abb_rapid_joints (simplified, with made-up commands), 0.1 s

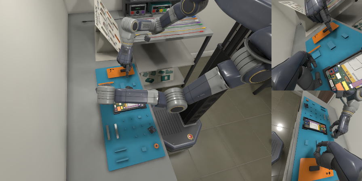R joints 58 43 -75 107 57 -88 -25, 415 -158 874, -9 -16 -98, 48 86 -18, 0, tips 33 78 94, 29 110 121, 5 40 64, -10 37 59, -22 38 55. L joints -11 45 3 55 34 -91 -74, 556 13 835, -1 0 -100, -7 100 0, 6, tips 18 -32 106, 18 -63 108, 6 -44 74, -10 -41 66, -21 -39 60. Torso joints 576. Base. Camera 553 447 1518, -18 -55 -82, -97 24 5
T_ROB_R: MoveAbsJ [57.9,43.0,-75.3,106.7,57.4,-88.5,-25.4], v10, fine, tool0;
T_ROB_R: g_MoveTo 0.0;
T_ROB_R: Set_thumb [32.9,77.7,94.4];
T_ROB_R: Set_index [28.7,110.1,121.1];
T_ROB_R: Set_middle [5.3,40.4,63.9];
T_ROB_R: Set_ring [-9.6,37.4,58.8];
T_ROB_R: Set_little [-21.9,37.6,54.6];
T_ROB_L: MoveAbsJ [-11.2,45.0,3.1,55.3,33.7,-91.1,-73.8], v10, fine, tool0;
T_ROB_L: g_MoveTo 6.3;
T_ROB_L: Set_thumb [17.5,-31.8,106.2];
T_ROB_L: Set_index [18.3,-62.7,108.1];
T_ROB_L: Set_middle [6.2,-43.5,73.9];
T_ROB_L: Set_ring [-9.6,-40.6,66.3];
T_ROB_L: Set_little [-20.9,-38.7,59.8];
Set_torso [576.3];
Set_base [0.0,0.0,0.0];

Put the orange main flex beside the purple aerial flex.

T_ROB_R: MoveAbsJ [57.7,43.1,-75.2,106.6,57.3,-88.6,-25.2], v10, fine, tool0;
T_ROB_R: Set_thumb [33.0,77.7,94.8];
T_ROB_R: Set_index [28.8,110.3,120.5];
T_ROB_R: Set_middle [5.0,39.5,63.8];
T_ROB_R: Set_ring [-9.6,37.5,58.7];
T_ROB_R: Set_little [-22.2,37.4,55.3];
T_ROB_L: MoveAbsJ [-15.5,51.6,2.3,43.4,33.4,-83.3,-72.9], v500, fine, tool0;
T_ROB_L: g_MoveTo 6.5;
T_ROB_L: Set_thumb [17.6,-31.0,107.0];
T_ROB_L: Set_index [18.2,-62.7,108.1];
T_ROB_L: Set_little [-21.6,-39.3,58.9];
